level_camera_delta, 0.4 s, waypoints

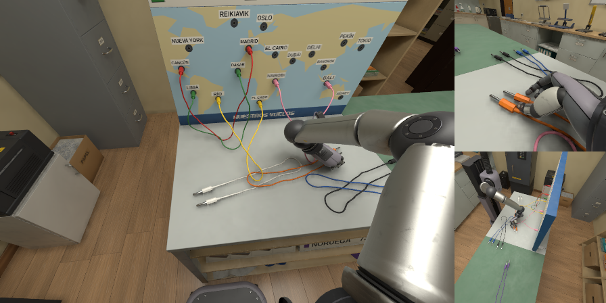R 367 477 386, 57 72 39, 55 0 -83, 11, tips 13 23 104, 13 56 105, 5 36 63, -8 34 56. Base. Head -6 49. Camera 489, 0 75 66, 100 0 0

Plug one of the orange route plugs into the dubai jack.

R500502500500500500491t500506500i501492500m500500500r500500500
